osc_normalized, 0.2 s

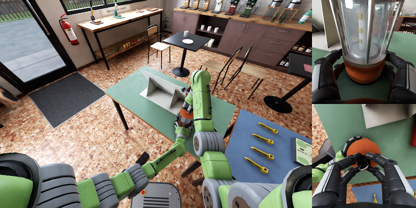R 572 -201 179, 0 0 -100, 70 -71 0, 6, tips 19 -12 145, 18 10 145, -18 12 146, -18 -13 146. L 571 -201 31, 93 -30 -21, -31 -95 0, 83, tips 18 51 147, 18 -48 147, -18 -49 147, -18 51 147. Base. Camera 111 2 770, 64 3 -76, 4 -100 0

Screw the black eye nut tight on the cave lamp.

[0.000, 0.000, -0.004, 0.002, 0.003, 0.009, 1.00, 0.004, -0.009, 0.002, 0.000, 0.020, 0.013, 0.000, 0.026, 0.013, 0.000, -0.033, 0.014, 0.000, 0.000, 0.000, 0.000, 0.000, 0.000, -0.08, 0.000, 0.000, 0.000, 0.000, 0.000, 0.000, 0.000, 0.000, 0.000, 0.000, 0.000, 0.000, 0.000, 0.000, 0.000]
